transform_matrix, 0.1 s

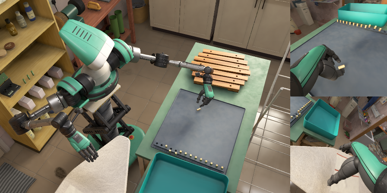R 346 -398 272, 0 0 -100, 100 0 0, 96, tips 15 -12 123, 21 106 124, 4 106 125, -12 107 122, -28 104 102. L 588 330 57, -24 -47 -85, -88 47 -1, 11, tips 15 -29 124, 15 -65 125, 6 -44 74, -10 -40 66, -21 -39 60. Base. Camera 1015 -687 1449, -42 48 -77, 79 60 -6
right matrix: 0.001 1.000 -0.001 0.346 1.000 -0.001 0.000 -0.398 0.000 -0.001 -1.000 0.272; gripper: 0.096; thumb: 0.015 -0.012 0.123; index: 0.021 0.106 0.124; middle: 0.004 0.106 0.125; ring: -0.012 0.107 0.122; little: -0.028 0.104 0.102
left matrix: -0.401 -0.883 -0.243 0.588 -0.747 0.469 -0.470 0.330 0.530 -0.007 -0.848 0.057; gripper: 0.011; thumb: 0.015 -0.029 0.124; index: 0.015 -0.065 0.125; middle: 0.006 -0.044 0.074; ring: -0.010 -0.040 0.066; little: -0.021 -0.039 0.060
base: 0.000 0.000 0.000

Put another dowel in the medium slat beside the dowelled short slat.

right matrix: 0.001 1.000 -0.001 0.346 1.000 -0.001 0.001 -0.398 0.001 -0.001 -1.000 0.272; ring: -0.013 0.107 0.122
left matrix: -0.393 -0.887 -0.242 0.596 -0.755 0.462 -0.466 0.328 0.525 0.000 -0.851 0.036
